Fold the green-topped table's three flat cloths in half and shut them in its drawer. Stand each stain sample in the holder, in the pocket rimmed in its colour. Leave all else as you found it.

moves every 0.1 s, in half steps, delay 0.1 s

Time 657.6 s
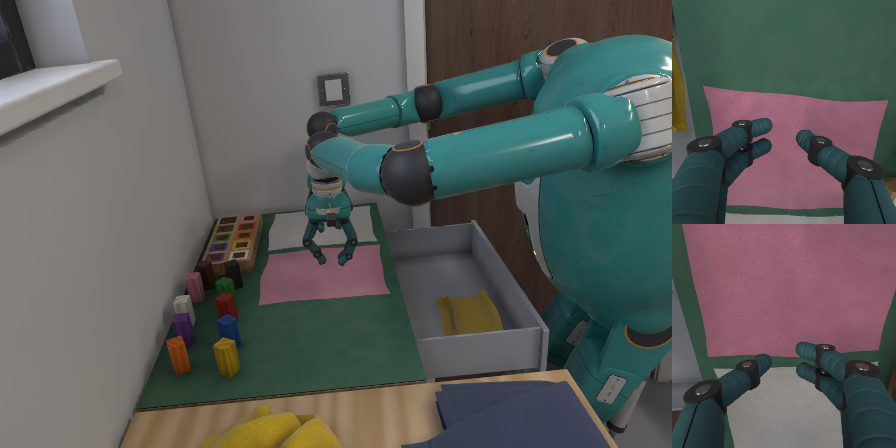C524 R483633548497600499400497496023t500479646i512520647m488520646e549575587 L485633505497600500400497496023t500521646i512480647m488480647e521567439

hold
hold
hold
hold
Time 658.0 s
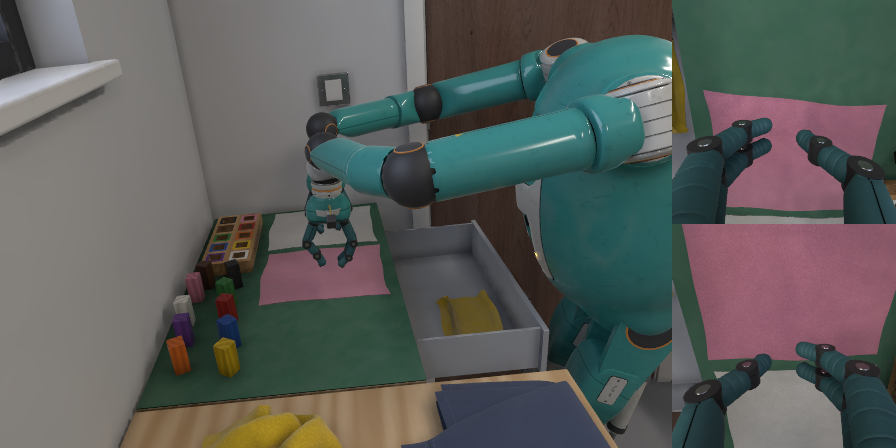C524 R483633546497600500400497495023t500479646i512520647m488520646e548575586 L485633503497600500400497496023t500521646i512480647m488480647e521567438

hold
R498504501 L498504501
R497508503 L494508502
R495514504499502498500 L493512503499502498500
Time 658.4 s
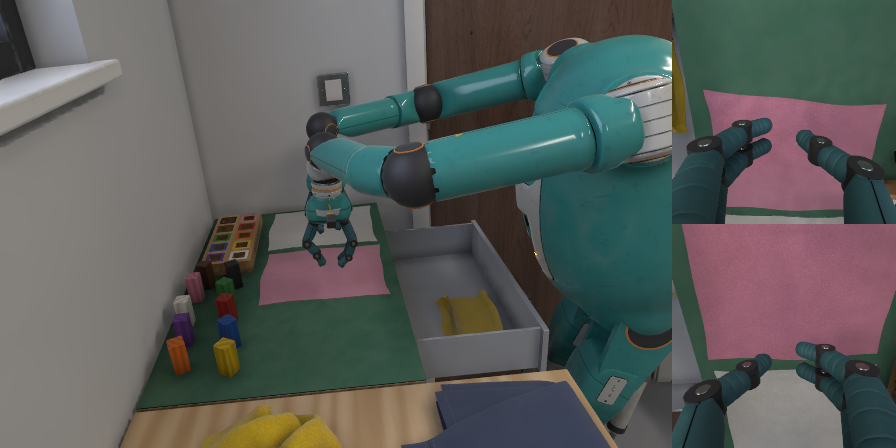C524 R483633546497600500400497496023t500479646i512520647m488520646e548575586 L485634503497600500400497496023t500521646i512480647m488480647e521567438

R492518506 L488516503501502497500
R488522507501502497500 L484522504500502496500
R486526508502504499500 L483526505500502496500
R486530508 L483530505501504497500
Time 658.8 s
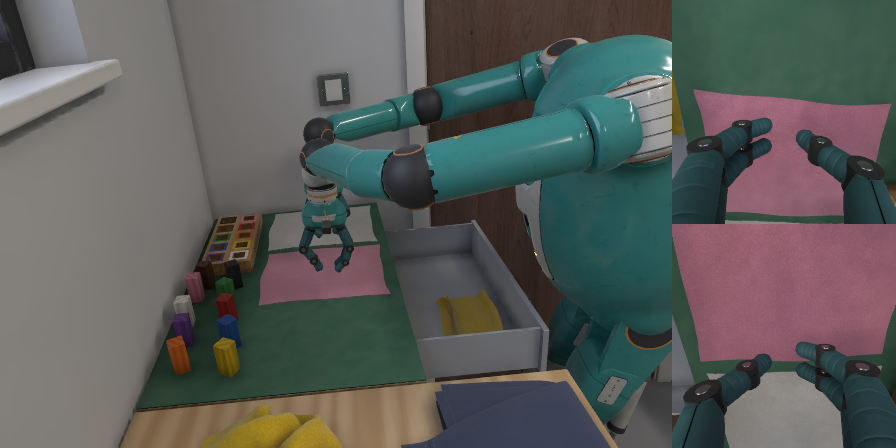C524 R481637548498600500400498497023t500479646i512520647m488520646e548576584 L483637504499600500400499497023t500521646i512480647m488480647e522569441

R488532507499502498500 L482532503499504498500
R491532504 L486530504499502498500
R493528503502502499500 L491528504
R496526502 L494526501500500500500
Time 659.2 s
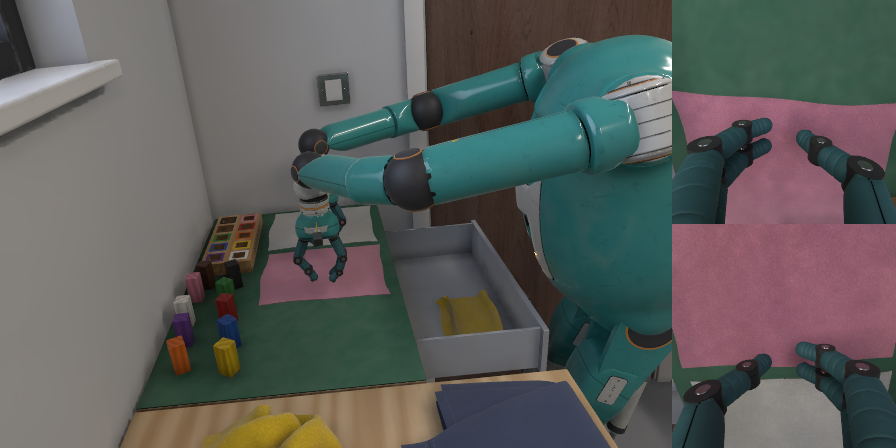C524 R479644549499600500400499499023t500479646i512520647m488520646e547578580 L479644505502600500400502499023t500521646i512480647m488480647e523572446

R498522501500500500500 L496522500
R498516501 L497514499
R498508501 L500508500
R497502499 L500504500
